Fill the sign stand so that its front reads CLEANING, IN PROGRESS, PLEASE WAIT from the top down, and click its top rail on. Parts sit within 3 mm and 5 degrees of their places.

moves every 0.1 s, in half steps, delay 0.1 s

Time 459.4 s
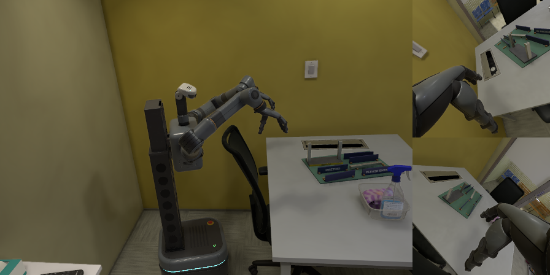C523 R571658616501600500600499509096t517487622i529606624m506607625r482607621e473646573 L584676744501600500400501491096t517513622i529394623m506393625r482393621e506675800

hold
R500498500 L500498500
R500492500e500492500 L500492500e500492500
R500482500e500482500 L500482500e500482500
R500474500e499474498 L500472500e500472500
R500466500e500466500 L498466501e500466500
R500458500e500460500 L498460501e500460500
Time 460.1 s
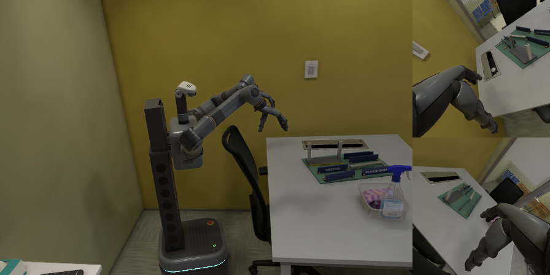C523 R571655616501600500600499509096t517487622i529606624m506607625r482607621e473643573 L584672744501600500400501491096t517513622i529394623m506393625r482393621e506672800

R500452500e499452503 L500452500e502456499
R498446501e496446506 L500444500e503452497
R498448501e498450505 L500448500e501452497
R500454500e499456503 L500456500e500456500
R500458500e500458500 L500460500e500460500
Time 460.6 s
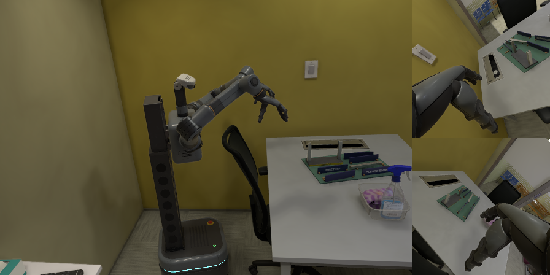C523 R571642616500600500600500509096t517487622i529606624m506607625r482607621e473630574 L584659744501600500400501491096t517513622i529394623m506393625r482393621e507660799

R500458500e500458500 L500458500e500458500
R500460500e501460497 L500460500e500460500
R500460500e501460497 L500458500e500458500
R500456500e500456500 L500456500e500456500
R500454500e499454503 L500454500e500456500
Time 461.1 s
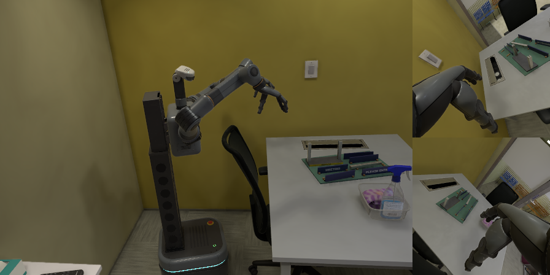C523 R571631616501600500600499509096t517487622i529606624m506607625r482607621e473619574 L584648744501600500400501491096t517513622i529394623m506393625r482393621e507648799

R500456500e500458500 L498458501e500458500
R500460500e501462497 L498460501e498460501
R500460500e500458500 L500458500e500458500
R500460500e500458500 L500458500e500458500
R498456501e500458500 L500458500e500458500
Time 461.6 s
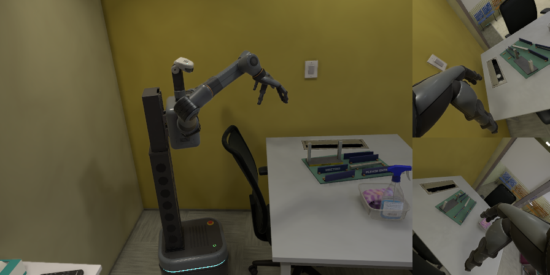C523 R571619616500600500600500509096t517487622i529606624m506607625r482607621e473607574 L584636744501600500400501491096t517513622i529394623m506393625r482393621e506637799

R498458501e500460500 L500460500e500458500
R500460500e500460500 L500462500e500460500
R500460500e500460500 L500460500e500460500
R500458500e500458500 L500458500e500460500
R500460500e500458500 L500458500e500458500
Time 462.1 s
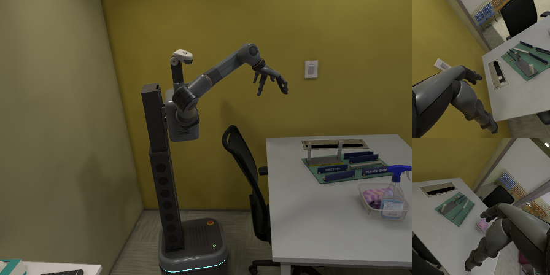C523 R571608616500600500600499509096t517487622i529606624m506607625r482607621e473596574 L584626744501600500400501491096t517513622i529394623m506393625r482393621e506626799

R500460500e501460497 L498460501e498458501
R500456500e500458500 L498456501e500456500
R500456500e500458500 L500456500e500458500
R498458501e500458500 L500458500e500458500
R500460500e499460498 L500460500e500458500
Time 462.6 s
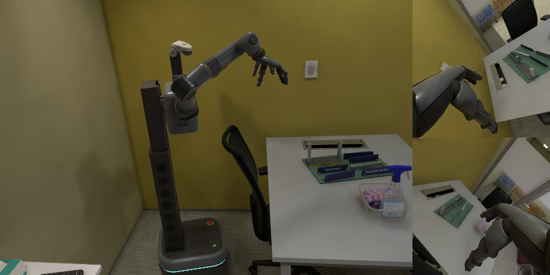C523 R571597616501600500600499509096t517487622i529606624m506607625r482607621e473585574 L584614744501600500400501491096t517513622i529394623m506393625r482393621e506614800

R500460500e501460497 L500460500e500460500
R500464500e502464495 L500464500e499460503
R500472500e504472492 L500472500e497464503
R500482500e502482495 L500482500e497476503
R500490500 L500490500
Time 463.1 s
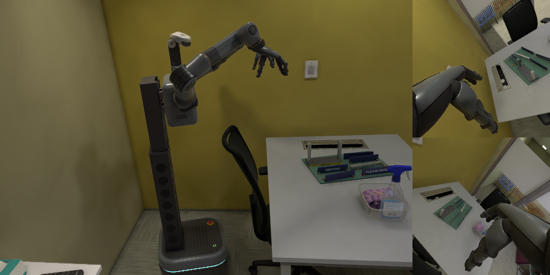C523 R571587616501600500600499509096t517487622i529606624m506607625r482607621e473575573 L584604744501600500400501491096t517513622i529394623m506393625r482393621e506604800

hold
hold
hold
hold
B500500497
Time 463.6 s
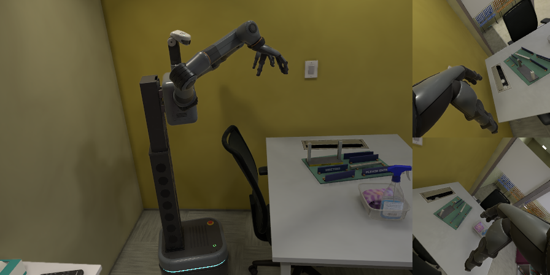C523 R571586616501600500600499509096t517487622i529606624m506607625r482607621e473574573 L584603744501600500400501491096t517513622i529394623m506393625r482393621e506603800

B500500491
B500500483
B500500476
R499500496 L500498496 B500500470
B500500464
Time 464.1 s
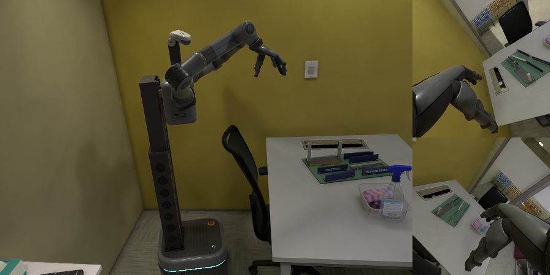C523 R567586609500600500600500504096t517487622i529606624m506607625r482607621e469574572 L587603737501600500400501496096t517513622i529394623m506393625r482393621e511603797

B500500458
L499500498 B500500453
R497498499 B500500448
B500500443
B500500437
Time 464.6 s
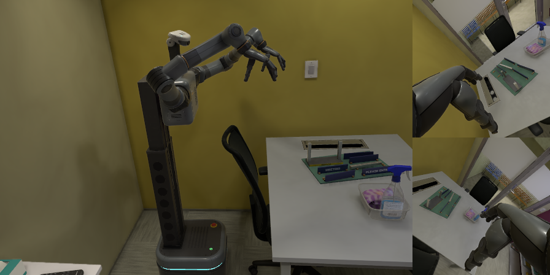C523 R552586589501600500599499487096t517487622i529606624m506607625r482607621e450574569 L594603712501600500401501513096t517513622i529394623m506393625r482393621e528603785

B500500433
R497500499 B500500429
B500500425
L497498499 B500500421
B500500419
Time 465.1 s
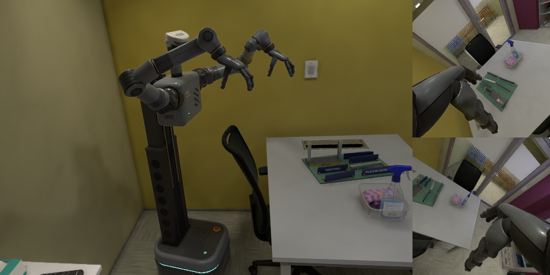C523 R523586564500600500592500462096t517487622i529606623m506607625r482607621e421575571 L595603672500600500408501538096t517513622i529394623m506393625r482393621e549603761

B500500417
B500500415
L500500500 B500500413
B500500412
B500500412
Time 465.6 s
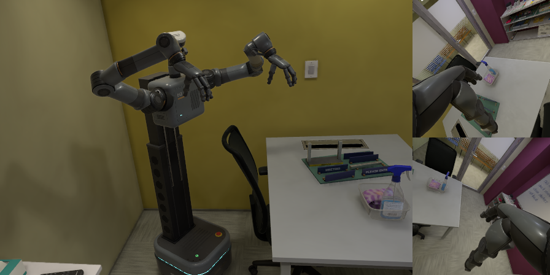C523 R482586546500600500576500435096t517487622i529606623m506607625r482607621e386575584 L583603626500600500424500565096t517513622i529394623m506393625r482393621e567603725

B500500413
B500500414
B500500415
B500500417
B500500419
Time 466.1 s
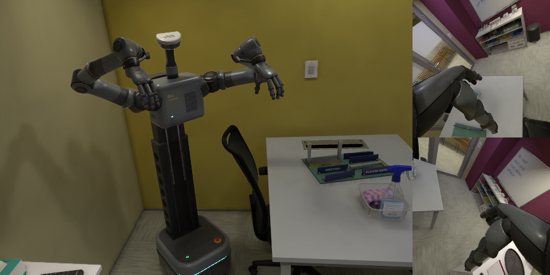C523 R436586541500600500552500415096t517487622i529606623m506607625r482607621e357575607 L557603586500600500448500585096t517513622i529394623m506393625r482393621e573603684

B500500423
B500500426
B500500430
B500500433
B500500438
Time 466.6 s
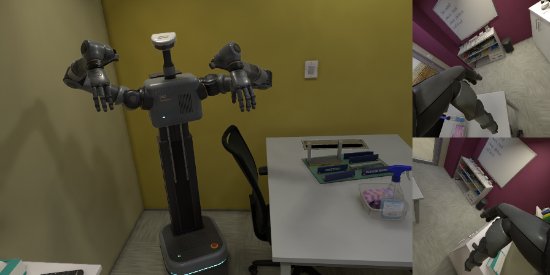C523 R396586549500600500527499404096t517487622i529606623m506607625r482607621e338575635 L525603558500600499474501596096t517513622i529394623m506393625r482393621e567603648

B500500443
L503500501 B500500449
R502500499 B500500455
B500500461
L503500501 B500500466
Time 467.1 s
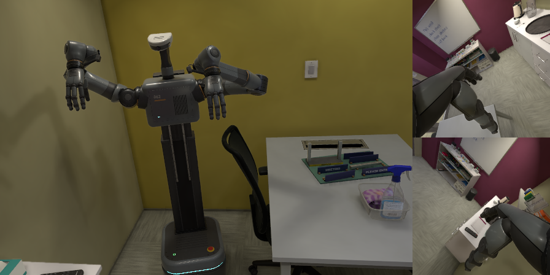C523 R370586561500600499507499400096t517487622i529606624m506607625r482607621e330575658 L498603545500600499493501600096t517513622i529394623m506393625r482393621e557603624

B500500472
R502498499 B500500479
L503498501 B500500486
R504500499 B500500492
hold
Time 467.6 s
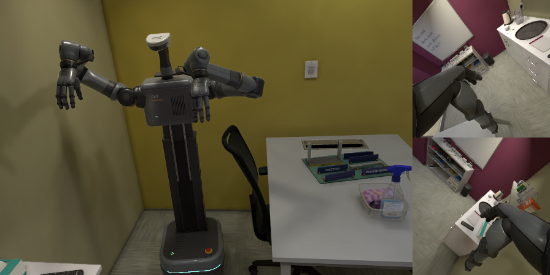C523 R360586568500600499499499400096t517487622i529606624m506607625r482607621e328574669 L486603541500600499501501600096t517513622i529394623m506393625r482393621e550603614

R503500501 L503500501
hold
hold
hold
B502500497
B508500487
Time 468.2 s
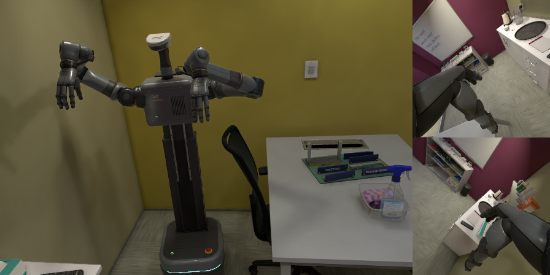C523 R360586568500600499499499400096t517487622i529606623m506607625r482607621e328574670 L486603541500600499502501600096t517513622i529394623m506393625r482393621e550603613

B517500471
R496502495 L495502493 B525499455
B533498442
R491506493 B539498433
L492502496 B542497430
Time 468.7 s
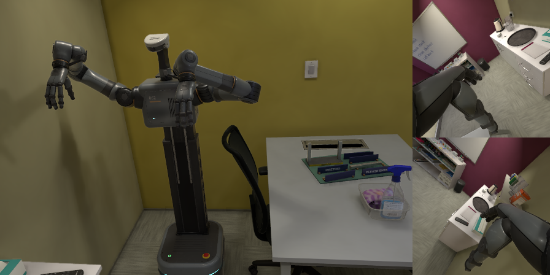C523 R346586569500600499487499401096t517487622i529606623m506607625r482607621e326574673 L469603528499600499513501599096t517513622i529394623m506393625r482393621e540603591

R498500501 B543497428
B541497430
B538497437
B532498446
B525499459
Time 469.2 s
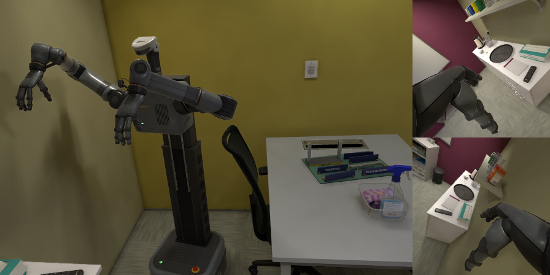C523 R315586576500600500461500408096t517487622i529606623m506607625r482607621e323575683 L422603504500600500539500592096t517513622i529394623m506393625r482393621e508603547

R503498503 B517499474
R508496504 L508496505 B508499488
R510496503 L512496504 B498499497
B488499497
R507496506 B480500491
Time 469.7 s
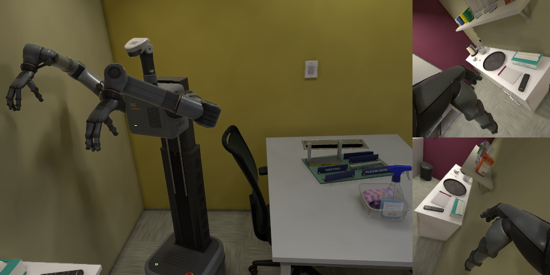C523 R305586580500600500454500411096t517487622i529606623m506607625r482607621e323574686 L406604499500600500547500589096t517513622i529394623m506393625r482393621e496602535

B472500484
B464500479
B456501477
L500496506 B450501474
R505496507 B445501472
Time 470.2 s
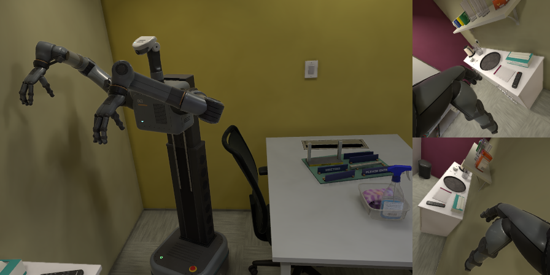C523 R310586600500600500450500414096t517487622i529606623m506607625r482607621e333574705 L407603515500600500550500586096t517513622i529394623m506393625r482393621e499603547

B440502472
B435502469
B431502468
B429502468
B429503467
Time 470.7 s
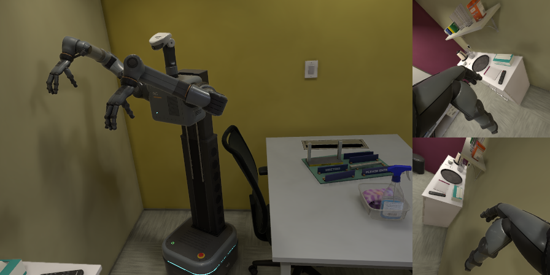C523 R322586642500600500441500419096t517487622i529606623m506607625r482607621e355574744 L410603547500600500559500581096t517513622i529394623m506393625r482393621e504602569

B429503467
B429503469
B431502471
B434502473
B438502474
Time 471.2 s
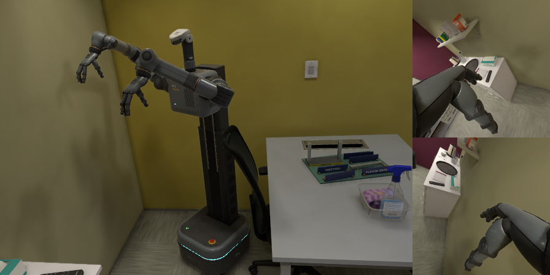C523 R342586689500600499432499427096t517487622i529606623m506607625r482607621e387574785 L418603584500600500568501573096t517513622i529394623m506393625r482393621e513603594

B443502475
L499502496 B449502478
B456501482
R497502493 L498504494 B463501486
B470501488
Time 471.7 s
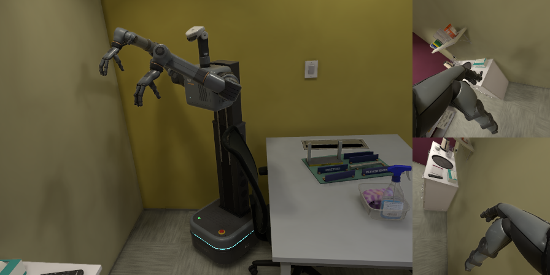C523 R361586723500600499425499434096t517487622i529606623m506607625r482607621e414574815 L427603612499600499575501566096t517513622i529394623m506393625r482393621e523603612

B478501491
B487501495
hold
hold
hold
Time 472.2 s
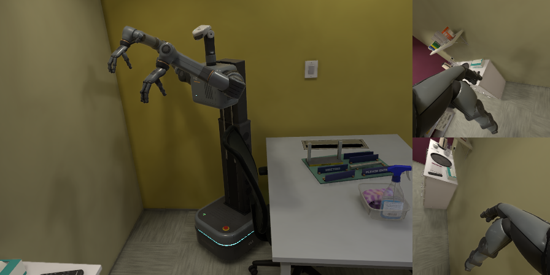C523 R369586734499600499423499436096t517487622i529606623m506607625r482607621e424574824 L432603621499600499577501564096t517513622i529394623m506393625r482393621e527603619

hold
hold
hold
hold
hold
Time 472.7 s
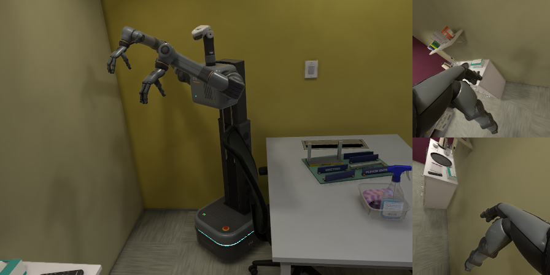C523 R368586733500600500423499436096t517487622i529606623m506607625r482607621e424574823 L431603620499600500577501564096t517513622i529394623m506393625r482393621e527603618

hold
hold
B500500501
B500500506
B500500515
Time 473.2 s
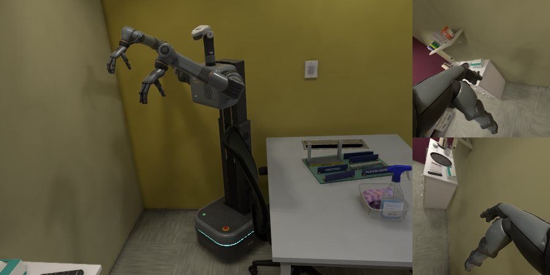C523 R368586733500600500423500436096t517487622i529606623m506607625r482607621e424574824 L431603620499600500577501564096t517513622i529394623m506393625r482393621e527603618

B499500526
R500500496 B499500536
L505500496 B499500545
R503498497 B499500553
L504500499 B498500560
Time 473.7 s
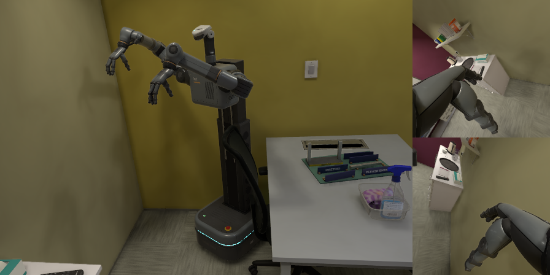C523 R370586719500600499430499428096t517487622i529606623m506607625r482607621e417573814 L444603613500600500570501571096t517513622i529394623m506393625r482393621e540603621

R502500499 B498500566
R502500499 B498500572
L502500499 B498500577
L504500499 B498500581
B498500583
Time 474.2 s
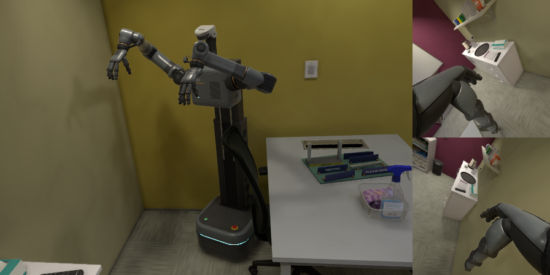C523 R382586685500600500450500414096t517487622i529606623m506607625r482607621e405573789 L480603600500600500550501586096t517513622i529394623m506393625r482393621e571603632

B498500584
R503498501 B497500583
B497500582
B498500579
B498500575
